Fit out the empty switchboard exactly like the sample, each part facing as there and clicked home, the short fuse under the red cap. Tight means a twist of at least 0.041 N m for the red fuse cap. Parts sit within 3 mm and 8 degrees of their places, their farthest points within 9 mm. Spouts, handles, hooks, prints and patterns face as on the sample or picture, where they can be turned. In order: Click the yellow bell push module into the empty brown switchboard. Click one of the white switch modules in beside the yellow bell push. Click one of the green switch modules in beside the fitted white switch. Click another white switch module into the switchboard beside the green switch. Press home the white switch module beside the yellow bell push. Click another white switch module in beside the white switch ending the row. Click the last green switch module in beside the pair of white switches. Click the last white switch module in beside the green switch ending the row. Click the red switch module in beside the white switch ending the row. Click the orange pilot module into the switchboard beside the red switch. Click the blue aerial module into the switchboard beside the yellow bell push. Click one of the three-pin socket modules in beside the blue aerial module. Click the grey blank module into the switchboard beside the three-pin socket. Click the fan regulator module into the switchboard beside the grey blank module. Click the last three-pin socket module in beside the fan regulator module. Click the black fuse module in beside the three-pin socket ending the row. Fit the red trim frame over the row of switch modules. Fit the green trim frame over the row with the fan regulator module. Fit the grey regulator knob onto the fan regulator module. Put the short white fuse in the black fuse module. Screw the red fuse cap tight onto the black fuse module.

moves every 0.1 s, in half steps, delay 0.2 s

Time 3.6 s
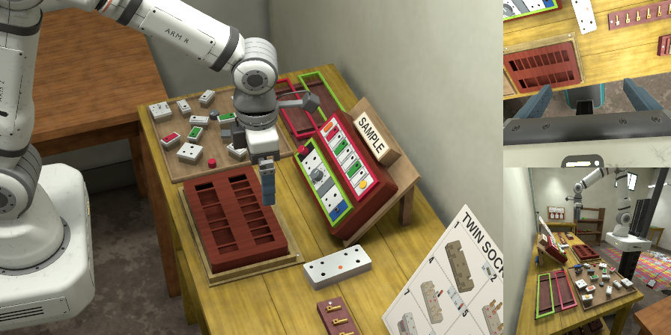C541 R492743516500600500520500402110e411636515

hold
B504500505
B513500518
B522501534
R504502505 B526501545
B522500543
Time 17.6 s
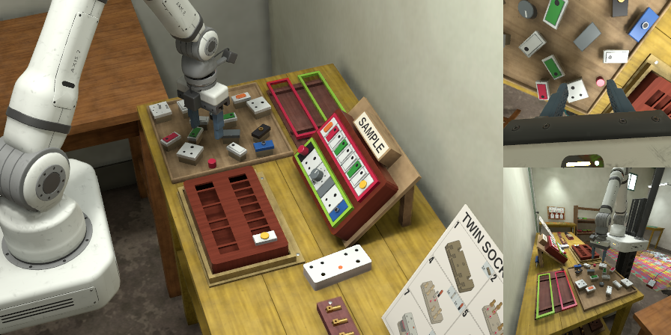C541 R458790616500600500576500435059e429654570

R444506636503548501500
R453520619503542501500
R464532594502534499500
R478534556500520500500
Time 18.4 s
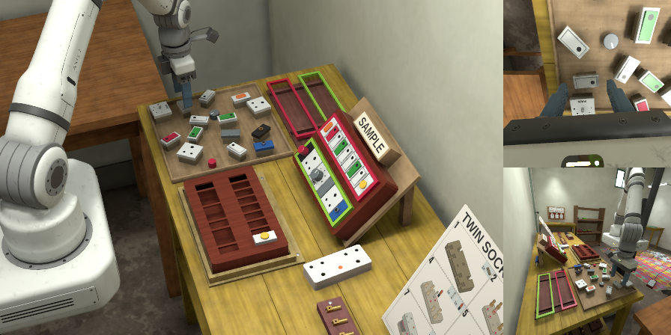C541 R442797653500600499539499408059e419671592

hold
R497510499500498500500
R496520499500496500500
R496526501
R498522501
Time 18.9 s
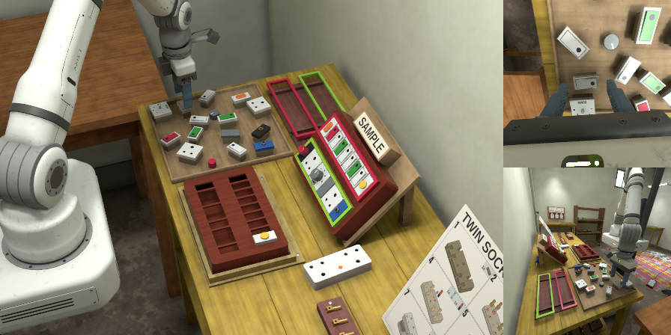C541 R443798653499600500539501408059e420671592

R500514500500498500500
R500508500500498500460
R500504500500500500460
R500502500500500500460
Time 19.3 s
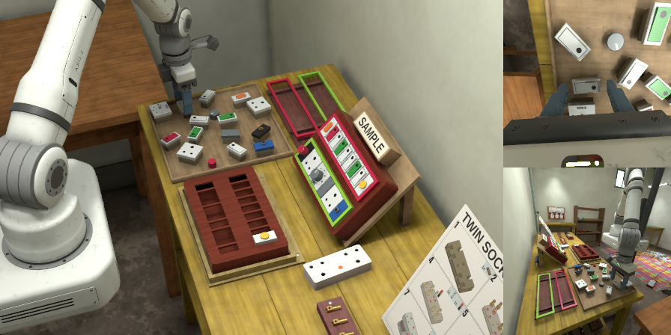C541 R442802653499600500541500409059e420674594

R500500500500500500460
R500500500500500500460
R500500500500500500490
R500498500500500500490
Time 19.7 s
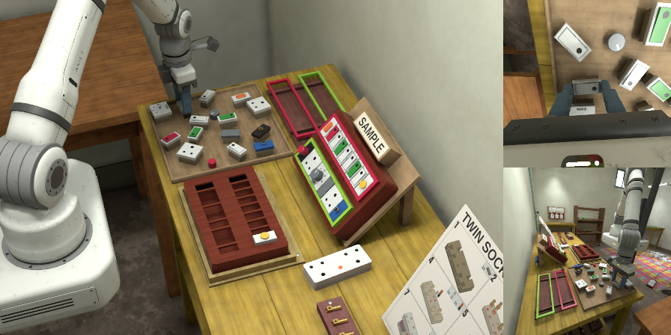C541 R442803653499600500541500409043e420674595

R500488500500500500490
R500470500
R499438498
R501416496
R508420479500492500500
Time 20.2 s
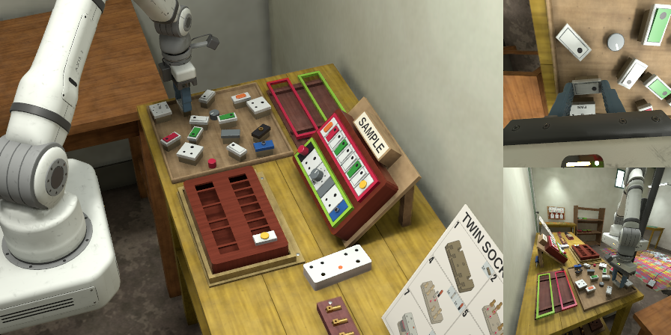C541 R442800653499600500541500409042e420673594

R517444456500484500500
R534472424500472500500
R544488397499462498500
R553498379497456499500
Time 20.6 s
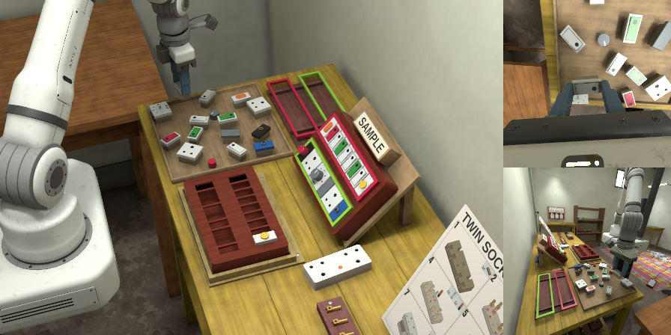C541 R444786649499600500545501411042e419663586

R554500375497454499500
R554502375498454501500
R552500376500454500500
R552500376500454500500
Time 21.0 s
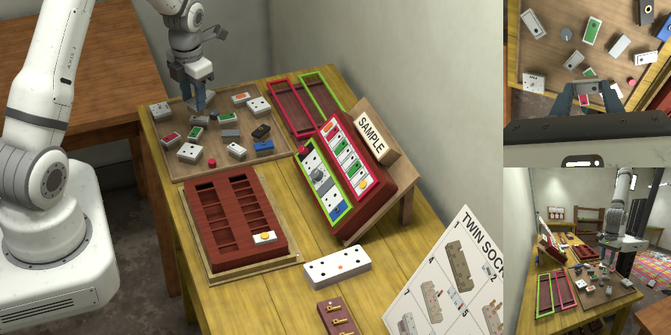C541 R453785627500600500569500427042e423655574

R554500375499452498500
R554500375497452499500
R554500375497454499500
R554500375497454499500
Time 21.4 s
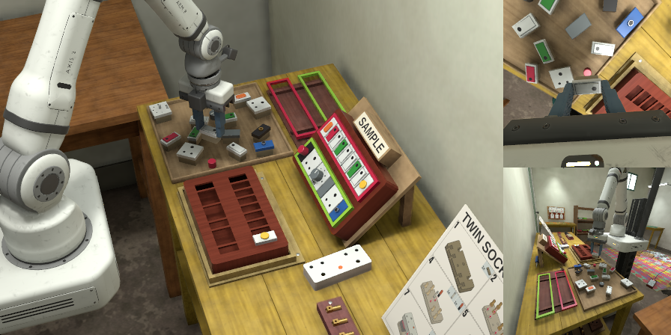C541 R463785602499600501588501453042e429649561

R554500375499454498500
R554500375500452500500
R554500375500452500500
R556500376497454499500
